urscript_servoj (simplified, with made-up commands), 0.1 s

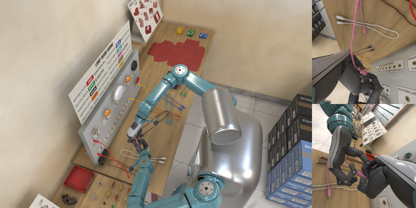R joints 100 30 -106 100 83 -40 15, 486 -25 186, -1 0 -100, 50 87 0, 1, tips 18 35 106, 19 57 107, 6 45 63. L joints 77 38 -103 116 -2 -21 -56, 479 -25 196, 82 -57 7, 36 61 71, 13, tips 17 -27 106, 17 -67 108, 6 -43 74. Torso joints 356. Base. Camera 154 583 1329, 20 -61 -77, -95 -32 0
right: servoj([1.7397, 0.5193, -1.8480, 1.7493, 1.4454, -0.6946, 0.2561])
right: rq_move(253)
right: set_thumb([0.018, 0.035, 0.106])
right: set_index([0.019, 0.057, 0.107])
right: set_middle([0.006, 0.045, 0.063])
left: servoj([1.3443, 0.6567, -1.8019, 2.0253, -0.0391, -0.3728, -0.9813])
left: rq_move(221)
left: set_thumb([0.017, -0.027, 0.106])
left: set_index([0.017, -0.067, 0.108])
left: set_middle([0.006, -0.043, 0.074])
set_torso([0.356])
set_base([0.000, 0.000, 0.0000])

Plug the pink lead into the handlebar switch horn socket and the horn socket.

right: servoj([1.7395, 0.5194, -1.8479, 1.7489, 1.4462, -0.6944, 0.2553])
right: rq_move(255)
right: set_thumb([0.019, 0.042, 0.103])
right: set_index([0.020, 0.051, 0.104])
left: servoj([1.3469, 0.6531, -1.8030, 2.0238, -0.0357, -0.3755, -0.9805])
left: rq_move(219)
left: set_index([0.017, -0.067, 0.107])
left: set_middle([0.006, -0.044, 0.074])
set_base([0.000, 0.000, 0.0001])
